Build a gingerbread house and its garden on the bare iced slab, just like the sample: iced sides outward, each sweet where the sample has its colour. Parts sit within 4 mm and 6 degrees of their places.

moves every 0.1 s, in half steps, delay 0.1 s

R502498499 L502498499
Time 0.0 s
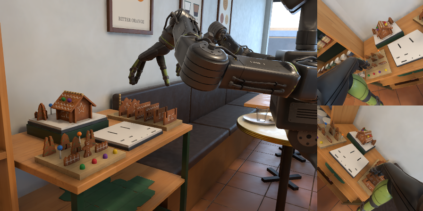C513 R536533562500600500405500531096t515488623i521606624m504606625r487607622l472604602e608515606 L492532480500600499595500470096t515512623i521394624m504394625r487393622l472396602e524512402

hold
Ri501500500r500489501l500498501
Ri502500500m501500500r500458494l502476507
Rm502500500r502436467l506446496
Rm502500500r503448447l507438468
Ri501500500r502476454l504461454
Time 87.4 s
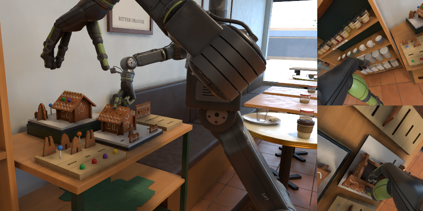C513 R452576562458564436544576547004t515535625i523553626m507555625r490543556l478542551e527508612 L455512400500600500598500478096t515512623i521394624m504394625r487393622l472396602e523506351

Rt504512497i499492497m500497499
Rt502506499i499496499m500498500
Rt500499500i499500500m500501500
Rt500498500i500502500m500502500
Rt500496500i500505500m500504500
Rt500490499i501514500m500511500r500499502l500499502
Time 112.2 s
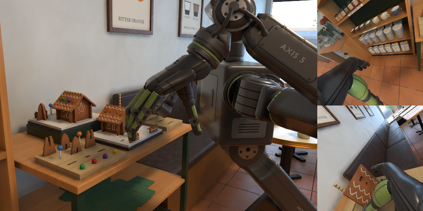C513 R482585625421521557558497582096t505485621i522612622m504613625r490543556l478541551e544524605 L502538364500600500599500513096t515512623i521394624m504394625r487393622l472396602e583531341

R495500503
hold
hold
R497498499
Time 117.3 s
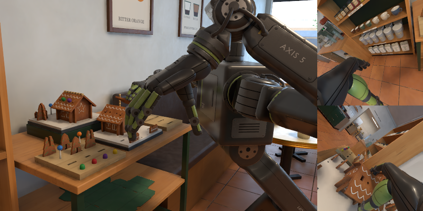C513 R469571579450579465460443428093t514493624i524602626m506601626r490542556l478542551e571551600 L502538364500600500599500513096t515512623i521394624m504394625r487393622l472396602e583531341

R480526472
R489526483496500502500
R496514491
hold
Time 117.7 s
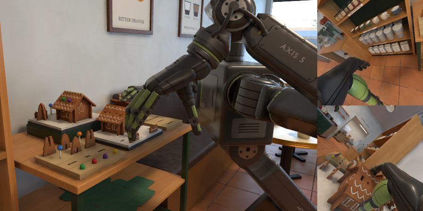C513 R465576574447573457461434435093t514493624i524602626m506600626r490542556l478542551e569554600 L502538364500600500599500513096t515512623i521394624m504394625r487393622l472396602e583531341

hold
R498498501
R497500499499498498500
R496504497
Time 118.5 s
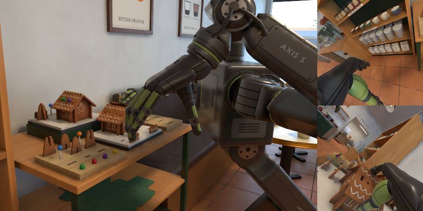C513 R464578572449574456461434435093t514493624i524602626m506600626r490542556l478542551e568554600 L502538364500600500599500513096t515512623i521394624m504394625r487393622l472396602e583531341

R494506492t499514503i500492502r500501500
R494508492
R496506495
hold
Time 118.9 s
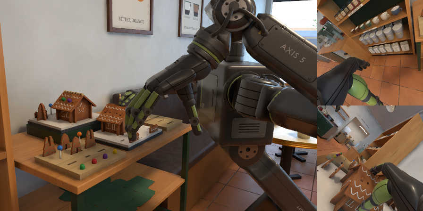C513 R463580571448573456462434435094t514492624i524601626m506600626r490543556l478542551e567554600 L502538364500600500599500513096t515512623i521394624m504394625r487393622l472396602e583531341

R499502498
hold
hold
R497500499t500509502i500496501m500495500
Rt500501500i500499500m500499500
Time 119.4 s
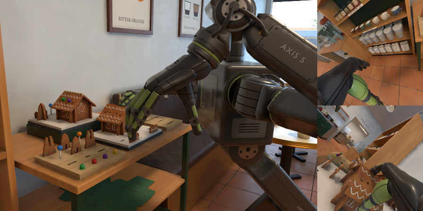C513 R464580571448573456462434436094t514492624i524602626m506600626r490543556l478542551e567554600 L502538364500600500599500513096t515512623i521394624m504394625r487393622l472396602e583531341

Rt500498499i500502499m500502500
Rt500497499m500504500
Rm500503500
Ri500501500
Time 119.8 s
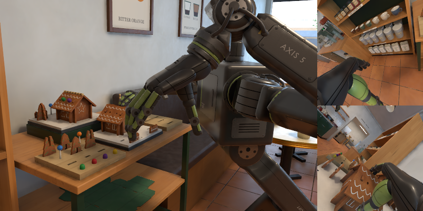C513 R464580571448573456462434435096t514489623i524603625m506604626r490543556l478542551e567554600 L502538364500600500599500513096t515512623i521394624m504394625r487393622l472396602e583531341

hold
Ri500501500
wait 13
Ri501500500
hold
hold
hold
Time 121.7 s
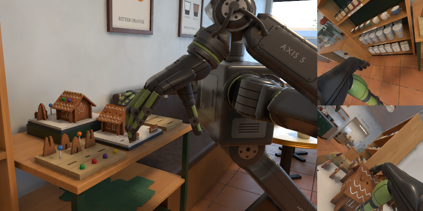C513 R464580571448573456462434435096t514489623i524604625m506604626r490543556l478542551e567554600 L502538364500600500599500513096t515512623i521394624m504394625r487393622l472396602e583531341

hold
hold
Ri500501500
hold
hold
Ri500501500
hold
hold
hold
hold
hold
hold
hold
Ri499500500
hold
hold
hold
hold
Ri501500500
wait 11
Ri500499500
hold
Ri500499500
Ri500498500
R497502499i500497501
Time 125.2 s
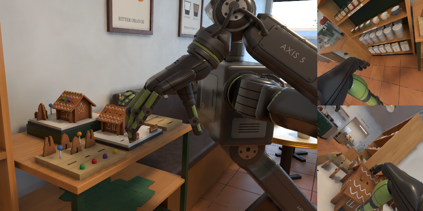C513 R464580571448573456462434435096t514489623i524603625m506604626r490543556l478542551e567554600 L502538364500600500599500513096t515512623i521394624m504394625r487393622l472396602e583531341

Ri500496501
R497500499i500495501
R498496501i500494501
R500492504i500494502
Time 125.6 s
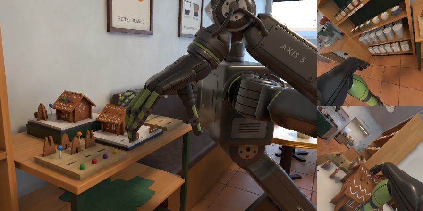C513 R463580571448573456462434435096t514489623i524600625m506604626r490543556l478542551e567554600 L502538364500600500599500513096t515512623i521394624m504394625r487393622l472396602e583531341

R504490507i499494502
R504488509i499494502
R504490507i499494501
Ri500498500
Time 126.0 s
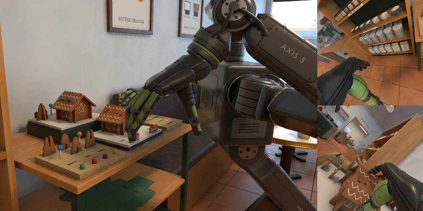C513 R465578573448574456461434435095t514489623i523594627m506604626r490543556l478542551e568554600 L502538364500600500599500513096t515512623i521394624m504394625r487393622l472396602e583531341

Ri501508498m500501500r500499501l500499501
Rt500499500i501511498m500502500r500498504l500498504
Rt501499500i501510498r500499503l500499503
Rr500499507l501498503
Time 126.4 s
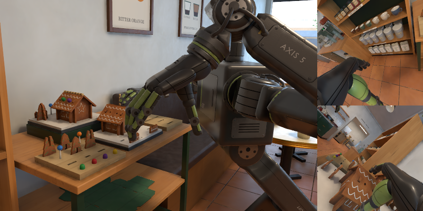C513 R465578573448574456461434435096t514488623i524604625m506605626r490541559l478540554e568554600 L502538364500600500599500513096t515512623i521394624m504394625r487393622l472396602e583531341

Rr500499505l501499504
Rl501499504
R497498499r500500502
R499484503r500500502l500500502
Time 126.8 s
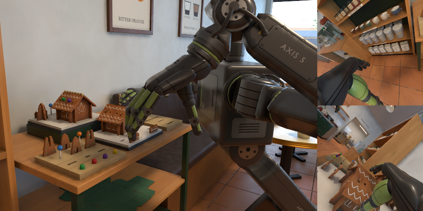C513 R465578573448574456462434435096t515488623i524605624m506606626r490540564l479539558e568554600 L502538364500600500599500513096t515512623i521394624m504394625r487393622l472396602e583531341

R503470505
R502478504
R500492500
hold
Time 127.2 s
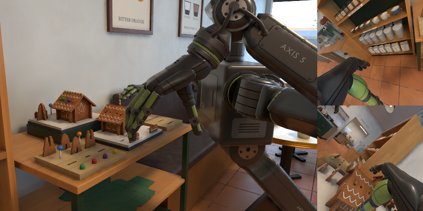C513 R465573573449574456461434435096t515488623i524605624m506606626r490540566l479539559e569553600 L502538364500600500599500513096t515512623i521394624m504394625r487393622l472396602e583531341

hold
R488478493503498496500t500504501i500494501m500496499
R475456477506496495500t500511501i500486501m500489499
R457450443515486490500t500511501i500486501m500489500
R443456410527476482500t500513500i500489500m500487500
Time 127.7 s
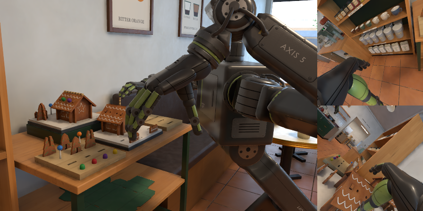C513 R462568570452577457461438432087t515495624i524595626m506599625r490540566l479539559e562547603 L502538364500600500599500513096t515512623i521394624m504394625r487393622l472396602e583531341

R442468386537470475500t500512500i500489500m500487500
R452484374542466473500t500513500i500489500m500488500
R464496368544462472500t500513500i500489500m500488500
R475508367544462472500t500512500i500488500m500488500e343430461
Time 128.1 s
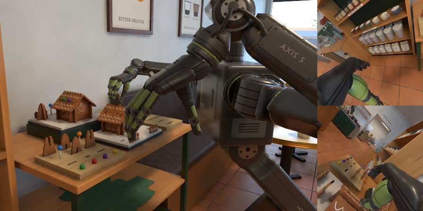C513 R451563545477594473472467410058t515510624i524582626m506584625r490540566l479539559e531531604 L502538364500600500599500513096t515512623i521394624m504394625r487393622l472396602e583531341

R487520368540466473500t500510500i500493500m500488500e352434443
R497530372534472479500t500508500i500494500m500495500e370442430
R511546377522482487500t500502500i500497500m500496500e402464437
R522556387511492495500t500503500i500497500e430482448
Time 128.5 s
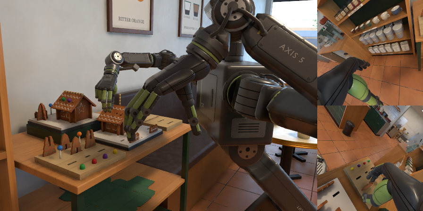C513 R449568518499600499492498400035t515522624i524572626m506572625r490540566l479539559e502519590 L501538364501600500599500513096t515512623i521394624m504394625r487393622l472396602e583531341

R533568404i500497500m500497500e448498458
R538578419t500507499i499495499m500496499r500500498l500501498e459510467
R534578443t500501500i500500499m500499500r499500500l501500500e471514477
R526572467i500501500m500501500r500500501e478520482
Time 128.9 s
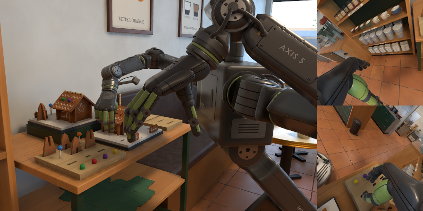C513 R456584497501600502494502400027t515525624i523567625m506568625r490540565l478539559e492519581 L502538364500600500599500513096t515512623i521394624m504394625r487393622l472396602e583531341

R515558486r500500501l500500501e487520491
R507542496497500499500e490520494
R503522501e496508497
R499506503e500502500
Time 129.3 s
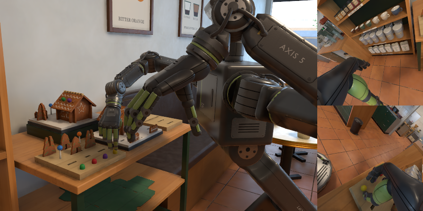C513 R459596494501600502494502400031t515524624i524569626m506570625r490540566l478539559e489522580 L501538364500600500599500513096t515512623i521394624m504394625r487393622l472396602e583531341

hold
hold
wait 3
R502498504
hold
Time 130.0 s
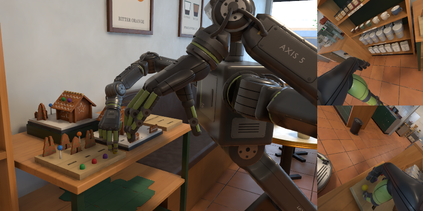C513 R458596494501600501494501400031t515524624i524569626m506570625r490540566l478539559e490523580 L501538364500600500599500513096t515512623i521394624m504394625r487393622l472396602e583531341

hold
hold
R501506502499500503500t500506500i500494500m500495500
R501514502
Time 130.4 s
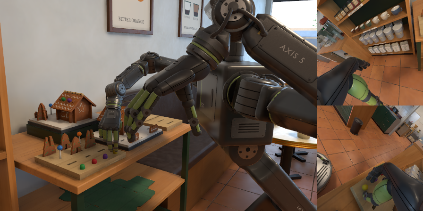C513 R458597494500600501494501400029t515525624i524568626m506569625r490540566l478539559e490523580 L501538364500600500599500513096t515512623i521394624m504394625r487393622l472396602e583531341

R503518501i500494500
R501514502t500505500i500494500m500495500
R501508502t500504500i500494500
R501502502t500504500i500494500m500495500
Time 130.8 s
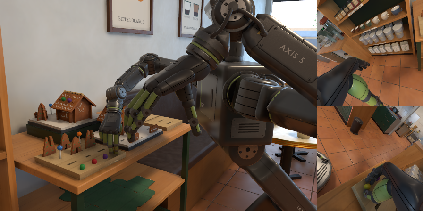C513 R459600494500600501494501400015t515531625i524560626m506563625r490540566l478539559e489524580 L501538364500600500599500513096t515512623i521394624m504394625r487393622l472396602e583531341

Rt500505500i500494500m500495500
Rt500501500m500495500
Ri500499499m500495500
Rt500506498i499496498m500499499
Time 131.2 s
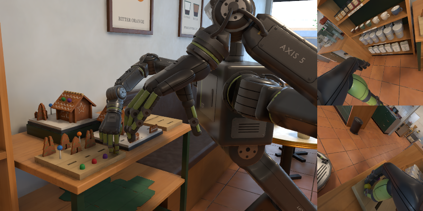C513 R459600494500600501494501400011t515531625i524557626m506558626r490540566l478539559e489524580 L502538364500600500599500513096t515512623i521394624m504394625r487393622l472396602e583531341

Rt501510498r500500497l501500498
Rt501508498
Rt501506498m500499499r500500497l501500497
Rm500498499r500500497
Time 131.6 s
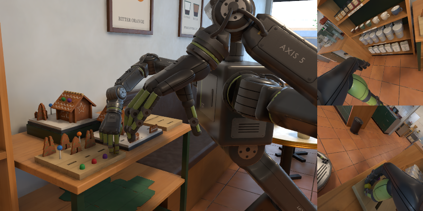C513 R459600494500600501494501400010t515533625i524557626m506560625r490540563l479539557e489524580 L502538364500600500599500513096t515512623i521394624m504394625r487393622l472396602e583531341

Rr500501498l500501498
hold
R501486502t501506499r500501499l500501499
R499470503
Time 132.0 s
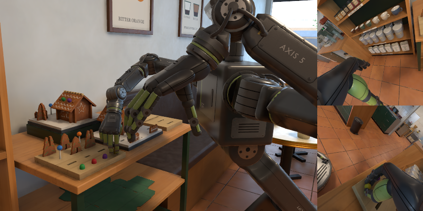C513 R459599494500600501494501400010t515533624i524557626m506560625r490541561l479540555e490524580 L501538364500600500599500513096t515512623i521394624m504394625r487393622l472396602e583531341

R492454520504500498500r500500499l500500499
R482442545510500493500m500497499
R470438575520500486500e515470508
R459440598531498481500t501507498i499496499r500501499e505466497
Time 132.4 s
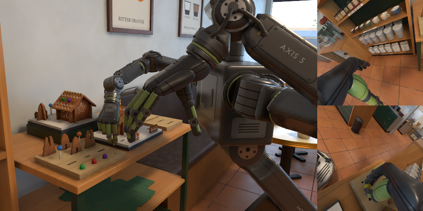C513 R455588504505599509494509401010t515533625i524557626m506559625r490541560l478540554e493520583 L502538364500600500599500513096t515512623i521394624m504394625r487393622l472396602e583531341

R454444610540496473500e490464480
R452446615546498471500l500500499e476464465
R453450614544498472500e474468461
R456456615542498473500e469474455
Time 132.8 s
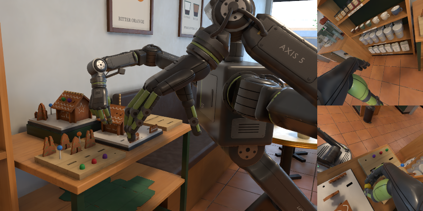C513 R446575530524589538501538408010t515533624i524557626m506559625r490542560l478540554e490513577 L501538364500600500599500513096t515512623i521394624m504394625r487393622l472396602e583531341

R463468607536498478500e475486463
R472480594526498485500e484496477
R488498571516498492500e495502494
R503514547
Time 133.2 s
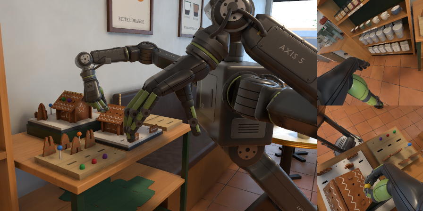C513 R441571550534577554508555417010t515533624i524557626m506559625r490542560l478540554e486511573 L501538364500600500599500513096t515512623i521394624m504394625r487393622l472396602e583531341

R508514525
hold
hold
hold
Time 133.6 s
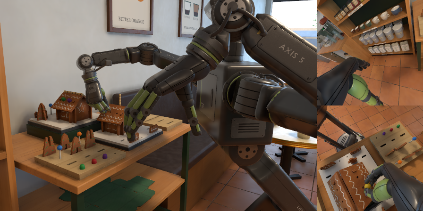C513 R442573553534576554508555417010t515533624i524557626m506559625r490542560l478540554e487512574 L501538364500600500599500513096t515512623i521394624m504394625r487393622l472396602e583531341

hold
hold
R504502503502498499500
R504504505504498498500
R505506506
